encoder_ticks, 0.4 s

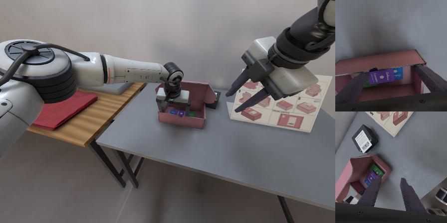R joints 145 52 -118 119 -76 77 -45, 455 -221 1030, 43 2 -90, -86 -28 -42, 50. L joints 106 -1 -116 64 -77 62 49, 603 -34 845, 31 -7 -95, 23 97 0, 119. Torso joints 258. Base. Head 0 40. Camera 155 -1 1237, 77 0 -64, 0 -100 0
3698,2636,706,3399,1187,2928,1534,50,3258,2042,724,2778,1170,2753,2605,119,258,0,0,2048,2047,2504

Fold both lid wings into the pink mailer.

3685,2637,706,3347,1216,2965,1443,50,3322,2119,697,2985,1136,2733,2779,118,258,0,0,2048,2046,2504
